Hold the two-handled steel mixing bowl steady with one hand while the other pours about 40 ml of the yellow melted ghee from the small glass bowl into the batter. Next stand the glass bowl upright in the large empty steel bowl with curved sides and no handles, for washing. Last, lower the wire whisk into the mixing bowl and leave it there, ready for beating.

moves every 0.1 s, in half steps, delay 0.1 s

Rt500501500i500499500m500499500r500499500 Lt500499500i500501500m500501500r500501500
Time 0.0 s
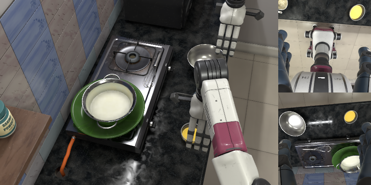C552 R572719478500600500472500404126t500425645i523574647m500574647r477574647e640698495 L540725391500600500528500596126t500576645i523426647m500426647r477426647e553682314

R496508495500504500500t500509500i500495500m500495500r500495500 L496504499499506504500t500491500i500509500m500509500r500509500
R492522490499512498500t500505500 L487508500500514511500t500488500i500512500m500512500r500512500
R485540482497522497500t500504500i500496500m500496500r500496500 L480512499501522515500t500489500i500511500m500511500r500511500
R478556474497528497500t500502500i500496500m500496500r500496500 L476516498501528519500t500491500i500511500m500511500r500511500
R474564469496534495500t500503500i500496500m500496500r500496500 L474518499499530522500t500493500i500511500m500511500r500511500
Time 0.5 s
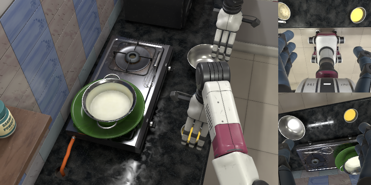C552 R569727474502600498458499409119t500431645i523568647m500568647r477568647e639698495 L536727391490599501542504591106t500563645i523440647m500440647r477440647e552683312

R473568467496536495500e476518509 L474518499499530522500t500494500i500511500m500511500r500511500
R473570467496536495500t500501500i500501500m500501500r500501500e471524513 L474518499499530522500t500494500i500511500m500511500r500511500
R474572469495536498500t500506502i500497501m500497501r500497501e476518509 L473520501501530521500t500493500i500511500m500511500r500511500
R473572467495536498500t500501499i500499499m500499499r500499499e480510503 L475520501501530521500t500492499i500511500m500511500r500511500
R475574467495536498500t500507502i500496501m500496501r500496501e477508500 L474520499499530522500t500491499i500511500m500511500r500511500
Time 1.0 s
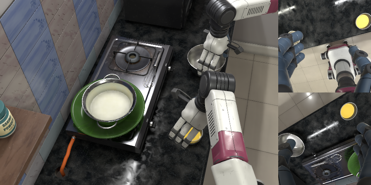C552 R562744467505600494433499426112t500435646i523565647m500565647r477565647e633701496 L529732391473596506562513577083t500556646i523455647m500455647r477455647e551684309

R473574467495536498500t500515502i500492501m500492501r500492501e474508499 L471520498500530523500t500490500i500512500m500512500r500512500
R472574470495536498500t500498499i500501500m500501500r500501500e471506498 L470520500502530523500t500490500i500512500m500512500r500512500
R474576469495536498500e470510498 L472520500501530521500t500490500i500511500m500511500r500511500
R473578467493538498500 L472520500499530522500t500490500i500506500m500506500r500506500
R473580467493538498500 L471522502499530522500t500489500i500505500m500505500r500505500
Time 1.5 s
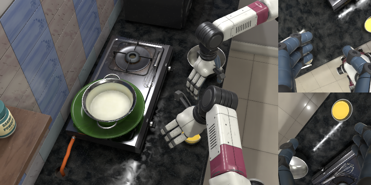C552 R554767457505599488410500457109t500437646i523563647m500563647r477563647e624704496 L521738391455588517578529555052t500542645i523472647m500472647r477472647e548688302

R474578469494536500500i500501499m500501499r500501499 L469522503501530521500t500488500
R476580468496536499500 L468522501501530521500t500495500i500501500m500501500r500501500
R474582469496536499500e460518495 L468522501499530522500t500493499i500504499m500504499r500504499
R474576471494532500500e463512492 L467524503499530522500i500500499m500500499r500500499
R478568474494528500500 L467524503501530521500t500493498i500503499m500503499r500503499
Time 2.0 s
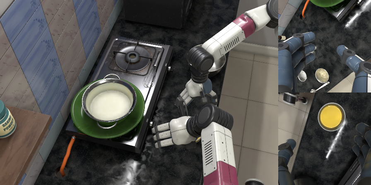C552 R548786449503598483401500486112t500435645i523564646m500564646r477564646e615706494 L513743392446579529583544534039t500532645i523475647m500475647r477475647e545692296

R484552478496524499500 L467524503501530521500t500487497i500506499m500506499r500506499
R488540485498518501500 L465526504501530521500t500498500i500501500m500501500r500501500
R491524493498510501500 L464526507501530521500t500501501i500497501m500497501r500497501
R497510497498504501500 L464524507500532523500
L463526505500532523500
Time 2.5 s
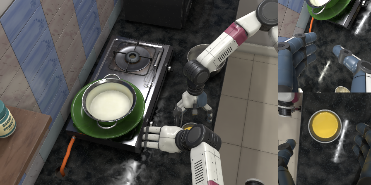C552 R544798444500598479400501502112t500435645i523564646m500564646r477564646e608708491 L503749394443568546579560510032t500526644i523476646m500476646r477476646e541699289

L462528507501530521500i500499500m500499500r500499500
L461528510501530521500
L459528511501530521500
L458530509501530521500
L457530511501530521500
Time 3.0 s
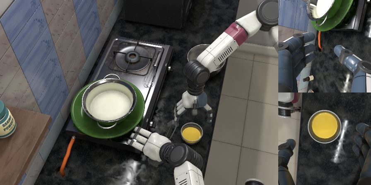C552 R544797444500598479400500502112t500435645i523564646m500564646r477564646e608708492 L492757397446556563564576487035t500527645i523474647m500474647r477474647e536711283

L456532514500530523500
L454532515500530523500
L452534515501530521500
L451534518501530521500
L451538522501530521500
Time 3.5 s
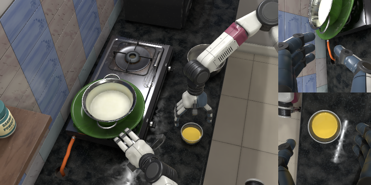C552 R544797444500598479400500502112t500435645i523564646m500564646r477564646e608708492 L481765401455547576544586473035t500527645i523474647m500474647r477474647e533717284

L449536523501530521500
L448534521501530521500
L449530519501528521500e489498570
L459528517500524517500
L471522513500518513500
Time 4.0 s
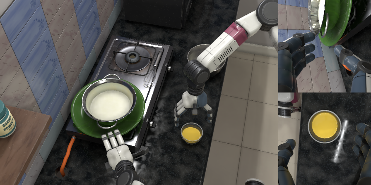C552 R544797444500598479400500502112t500435645i523564646m500564646r477564646e608708492 L468774407469539587518592465035t500527645i523474647m500474647r477474647e530716299

L482514509501510508500
L492506503499504504500
hold
hold
R500502500t500501500i500499500m500499500r500499500 L499502503
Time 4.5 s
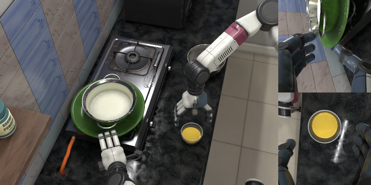C552 R544797444500598479400500502112t500435645i523564646m500564646r477564646e608708492 L465777409474538589510593464035t500527645i523474647m500474647r477474647e529719305

R499514498 L494504513
R501528496 L493508526
R501542491 L488514538
R500548489t500503500i500497500m500497500r500497500 L486516543
R501544491t500504501i500497501m500497501r500497501 L489514540t500496499i500502499m500502499r500502499
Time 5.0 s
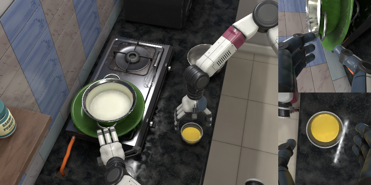C552 R544804443500598479400500502110t500435645i523563646m500563646r477563646e605709491 L463779415474538589510593464035t500527645i523474647m500474647r477474647e528721311

R500538494t500502500i500497500m500497500r500498500 L491510533t500498500i500502500m500502500r500502500
R500534494t500504501i500497501m500497501r500497501e485518499 L491510529502500499500t500495499i500503500m500503500r500503500
R500534494t500510501i500494501m500494501r500494501e485518499 L492512524t500491498i500505499m500505499r500505499
R500528494t500501500i500499500m500499500r500499500e489510498 L491512522500500500500t500501500i500500501m500500501r500500501
R500522494t500505500i500497500m500497500r500497500e490506497 L495506521t500503501i500499500m500499500r500499500
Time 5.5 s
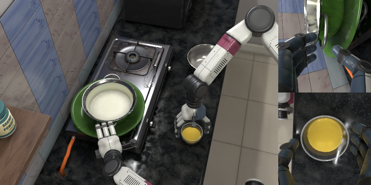C552 R544815441500598479400500502096t500443646i523557647m500557647r477557647e600714490 L460783424474538589511593464025t500521643i523478646m500478646r477478646e527727322

R501512497t500495499i500503499m500503499r500503499e496504499
Rt500496499e497502499 L499502504i500499500m500499500r500499500
R500500500
Rt500504499i500496500m500496500r500496500 Lt500496500i500504500m500504500r500504500
Rt500506500 Li500505500m500505500r500505500
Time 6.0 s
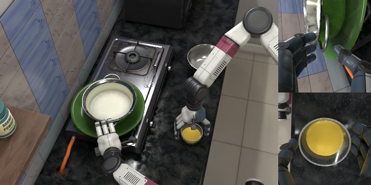C552 R544816441500598479400500502102t500440645i523559647m500559647r477559647e599714489 L460783426474538589511593464031t500525645i523477647m500477647r477477647e527728324

Rt500506500i500495500m500495500r500495500 Lt500495500
Rt500503500i500495500m500495500r500495500 Lt500495500i500505500m500505500r500505500
Ri500495500m500495500r500495500 Lt500496500i500505500m500505500r500505500
Ri500495500m500495500r500495500 Lt500496500i500505500m500505500r500505500
Rt500502500i500495500m500495500r500495500 Lt500496500i500505500m500505500r500505500
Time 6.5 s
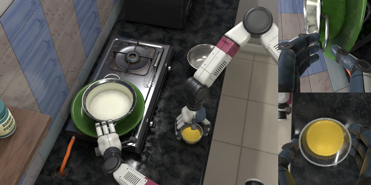C552 R544817441500598479400500502089t500445645i523552647m500552647r477552647e599714489 L460783426474538589511593464018t500519645i523484647m500484647r477484647e527728324

Rt500503500i500495500m500499500r500495500 Lt500496500i500505500m500505500r500505500
Rt500504500i500495500r500495500 Lt500496500i500505500m500505500r500505500
Rt500504500i500495500m500501500r500495500 Lt500496500i500505500m500505500r500505500
Rt500504500i500495500r500495500 Lt500496500i500505500m500505500r500505500
Rt500499500i500495500r500495500 Lt500496500i500505500m500500499r500505500
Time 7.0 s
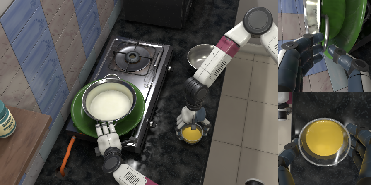C552 R544817441500598479400500502085t500448645i523545647m500551647r477545647e599714489 L460783426474537589511593464007t500514645i523490647m500489647r477490647e527728324

Rt500501500i500499500m500499500r500499500 Lt500496500i500505500m500500499r500505500
Rt500508500i500497500m500496500r500497500 Lt500498499i500501499m500503499r500501499
Rt500515500i500494500m500493501r500494500 Lt500493497i500504498m500507498r500503498
Rt500520499i500492499m500491500r500492499 Lt500488494i500507496m500511497r500505497
Rt500518499i500491499m500491500r500491499 Lt500486493i500509496m500511496r500506497
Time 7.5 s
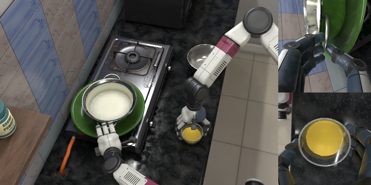C552 R544817441500598479400500502082t500450645i523544647m500550647r477544647e599714489 L460783426474538589511593464003t500511644i523492647m500490647r477496645e527728324

Rt500518499i500489499m500489500r500489499 Li500509496
Lm500511496
Li500509496
hold
hold
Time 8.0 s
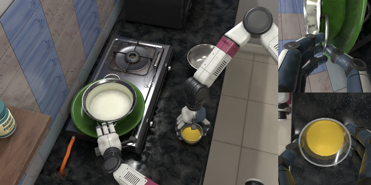C552 R544817441500598479400500502081t500451645i523544646m500549647r477544646e599714489 L460783426474537589511593464002t500510644i523493647m500490647r477500643e527728324

hold
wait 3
R500482500500502500500
R498462501500506500500
R494442500500512500500
R488430502500518500500e527474503
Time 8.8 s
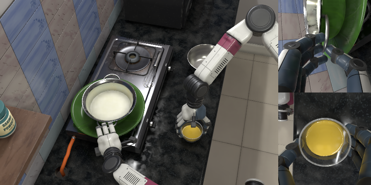C552 R544810441499598479400500507081t500451645i523544646m500549647r477544646e601711489 L460783426474537589511593464002t500510644i523493647m500490647r477500643e527728324

R476424504500524500500e523472498
R465424509500530500500
R455426510500534500500
R448430510500536500500
R445432512500536500500
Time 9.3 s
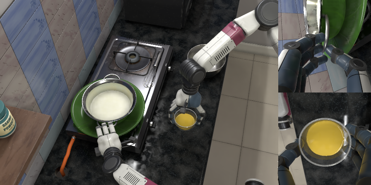C552 R534790443493598480406500535081t500451645i523544646m500549647r477544646e605702486 L460783426474537589511593464002t500510644i523493647m500490647r477500643e527728324

R445432512500536500500e487478475
R445432512500538500500e487480475
R445436512500538500500
R438442512501536502500
R433448514499536504500
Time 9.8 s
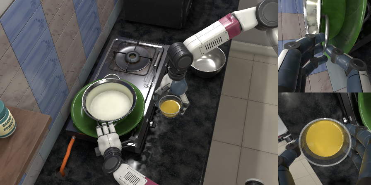C552 R518772447487598484424500565081t500451645i523544646m500549647r477544646e600697478 L460783426474537589511593464002t500510644i523493646m500490647r477501643e527728324

R429456515498536505500
R423464515496536508500
R416476516496534508500e455516470
R414484516497532510500
R414492516495530510500
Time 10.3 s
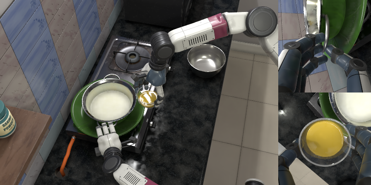C552 R499764450478597486446500584081t500451645i523544646m500549647r477544646e592697471 L460783426474537589511593464002t500510644i523493646m500490647r477501643e527728324

R414492514496530512500
R414498514496528512500
R414500516495526515500
R421508516494522517500
R429514515495516521500
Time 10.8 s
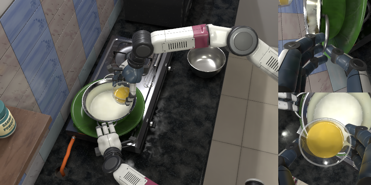C552 R476763455465593488469500595081t500451645i523544646m500549647r477544646e577707460 L460783426474537589511593464002t500510644i523493646m500490647r477501643e527728324

R439520514495510521500
R447524511496506523500 Lt500488495i500510496m500512495
R451526512496504523500
R457526511496502523500
R467522510496500518500
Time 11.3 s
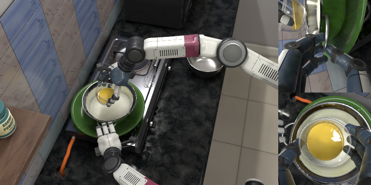C552 R460769458447584487477500597081t500451645i523544646m500549647r477544646e571718458 L460783426474537589511593464002t500510644i523493647m500490647r477501643e527728324

R477518506497500514500
R487508505499500509500
R496502501
hold
hold
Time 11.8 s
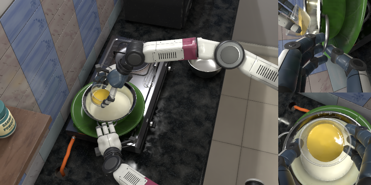C552 R456772459440579486477500597081t500451645i523544646m500549647r477544646e570722460 L460783426474537589511593464002t500510644i523493647m500490647r477501643e527728324

hold
hold
hold
hold
hold
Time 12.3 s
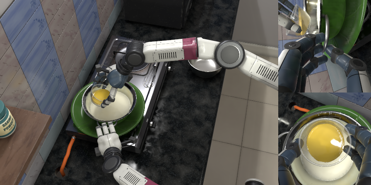C552 R456772459440579486477500597081t500451645i523544646m500549647r477544646e570722460 L460783426474537589511593464002t500510644i523493647m500490647r477501643e527728324

hold
hold
hold
R501498502498500507500
R503498501497500514500e522488537
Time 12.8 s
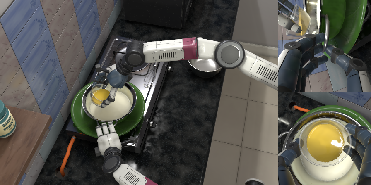C552 R456772459439578485477500597081t500451645i523544646m500549647r477544646e571721461 L460783426474537589511593464002t500510644i523493647m500490647r477501643e527728324

R505498502495500517500
R504500501497500514500
R504500499497500514500
R504498501495500517500
R505498502495500517500
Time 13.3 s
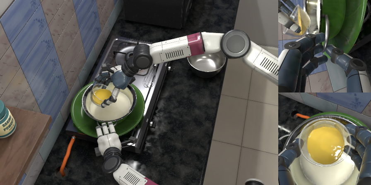C552 R456772459429569483477500597081t500451645i523544646m500549647r477544646e576719468 L460783426474537589511593464002t500510644i523493647m500490647r477501643e527728324

R505498502495498515500
R504500501497498514500
R504500501497500514500
R504498501495500517500
R503498501495500517500
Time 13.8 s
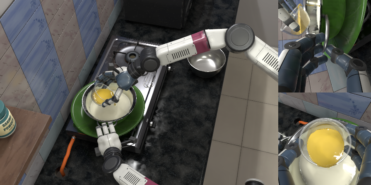C552 R457771459419556480476500597081t500451645i523544646m500549647r477544646e581719476 L460783426474537589511593464002t500510644i523493647m500490647r477501643e527728324

R503500501495500515500
R504498501497500514500
R504500501497500516500
R503500501497500514500
R503500501497500510500
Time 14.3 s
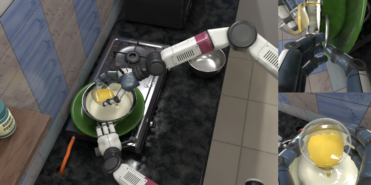C552 R458771459413545479477500597081t500451645i523544646m500549647r477544646e584720479 L460783426474537589511593464002t500510644i523493647m500490647r477501643e527728324

hold
hold
hold
hold
hold
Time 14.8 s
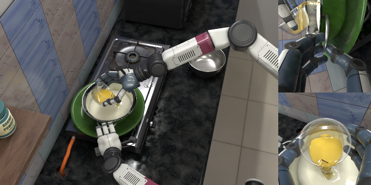C552 R458771459412542479477500597081t500451645i523544646m500549647r477544646e585722481 L460783426474537589511593464002t500510644i523493647m500490647r477501643e527728324

hold
hold
hold
hold
hold
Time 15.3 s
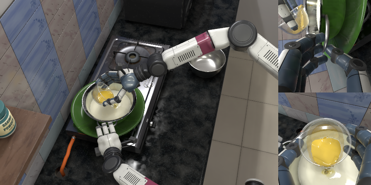C552 R458771459412542479477500597081t500451645i523544646m500549647r477544646e585722481 L460783426474537589511593464002t500510644i523493647m500490647r477501643e527728324

R500500500499500498500
R497500499503500490500
R495498498506500481500
R495496498506500476500
R496498499506500475500
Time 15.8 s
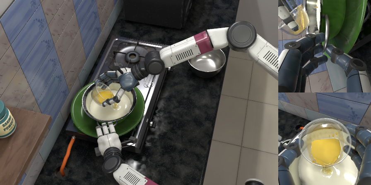C552 R458771459417553480476500597081t500451645i523544646m500549647r477544646e582719477 L460783426474537589511593464002t500510644i523493647m500490647r477501643e527728324

R496498499507500474500
R493498498507500474500
R493498498507500472500
R493500498507500472500 Lt500489495i500511495
R495500498506500476500
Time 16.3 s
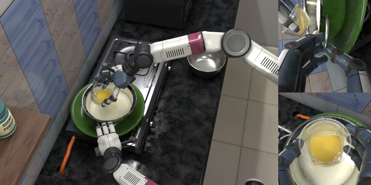C552 R457771459432571483476500597081t500451645i523544646m500549647r477544646e576719468 L460783426474537589511593464002t500510644i523493647m500490647r477501643e527728324

R495500498506500481500
R497498499
hold
hold
R500498500500502500500
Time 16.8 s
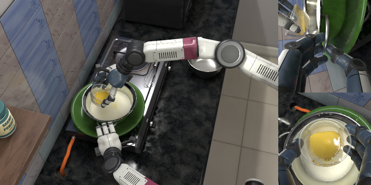C552 R456771459440579485476500597081t500451645i523544646m500549647r477544646e570722460 L460783426474537589511593464002t500510644i523493647m500490647r477501643e527728324

hold
hold
hold
hold
hold
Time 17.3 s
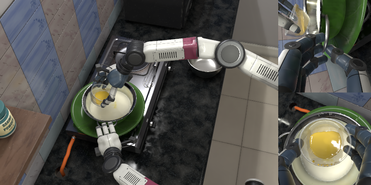C552 R456771459440579485477500597081t500451645i523544646m500549647r477544646e570722460 L460783426474537589511593464002t500510644i523493647m500490647r477501643e527728324

hold
hold
hold
R512492498502500493500 Lt500494497i500506497m500507497
R528482496505500485500 Lt500499500i500501500m500501500
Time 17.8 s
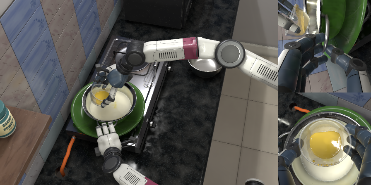C552 R456771459440579485477500597081t500451645i523544646m500549647r477544646e570722460 L460783426474537589511593464002t500510644i523493647m500490647r477501643e527728324

R547470494506498476500 Lt500501500i500499500m500499500r500499500
R558466496507498472500 Lt500503500i500497500m500497500r500497500
R567470509508496469500 Lt500504500i500496500m500496500r500495501
R574476526507494472500e523470517 Lt500508500i500491500m500493500r500489502
R577488548506492476500e533476539 L500500500t500512500i500486499m500489499r500483502
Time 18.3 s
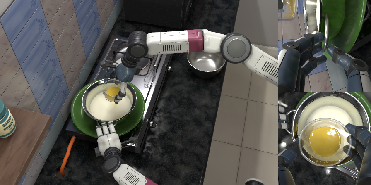C552 R471764459460591490475500597081t500451645i523544646m500549647r477544646e573713458 L460783426474537589511593464009t500514645i523490647m500487647r477497643e527728324

R578498567505490483500 L501498497t500510500r500483502
R577502576503488486500 L505494485i500493500r500487502
R576504579503488486500 L510486469
R575506577504488488500 L513480455m500499500r500496501
R577508576503488490500 L518474444
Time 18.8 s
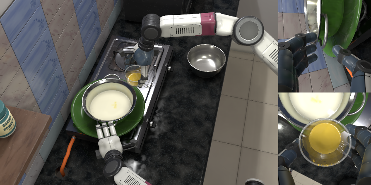C552 R491764478473596491466500594081t500451645i523544646m500549647r477544646e584707471 L461781421474537589511593464029t500524645i523477647m500477646r477479646e527726320

R579512576503488490500 L521466435e511454436
R580512573504488492500 L521458430
R582514568502488495500e564500553 L520458431
R583516565501488496500e569508554 L518462438
R583520565501488496500 L514472452
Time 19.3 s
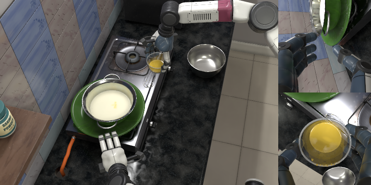C552 R516768499481598490454500589081t500451645i523544646m500549647r477544646e604706488 L467770402474537589510593464030t500525645i523477647m500477646r477478646e531713299

R583520565501486497500 L510480469
R585520563500486500500 L505488483
R587522562500488500500
R585522563499488498500e571530538
R585522563499486498500 L500502500
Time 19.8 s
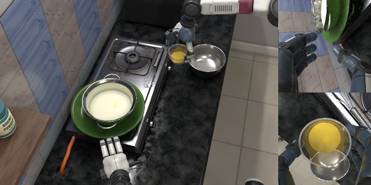C552 R538774516482598488444500583081t500451645i523544646m500549647r477544646e625711500 L468768398474538589511593464030t500525645i523477647m500477646r477478646e533710295

R587522562499486498500
R586522560499488498500
R584524561502488499500
R579530558502488499500
R567546548501490497500
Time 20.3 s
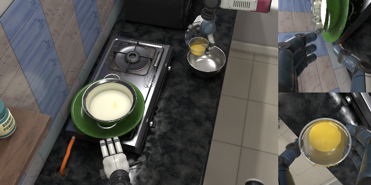C552 R559780530483598486435499576081t500451645i523544646m500549647r477544646e640718505 L468768397474538589511593464030t500525645i523477647m500477646r477478646e533710295

R550558537499492498500
R527556522
R512544510502498499500
R503524501
hold
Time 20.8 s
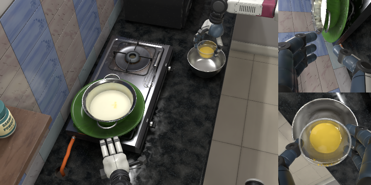C552 R569793537485598486431500572081t500451645i523544646m500549647r477544646e647727508 L468768398474538589511593464030t500525645i523477647m500477646r477478646e533710295

R500500500
hold
R500500500
R502514499e501512504
R502530499
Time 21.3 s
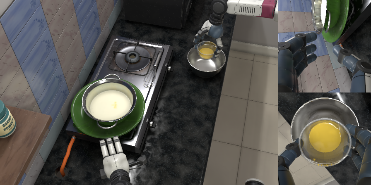C552 R568794537485598486431500572081t500451645i523544646m500549647r477544646e647727508 L468768397474538589511593464030t500525645i523477647m500477646r477478646e533710295

R502548499
R500556500
R502558499
R502552499
R500542500
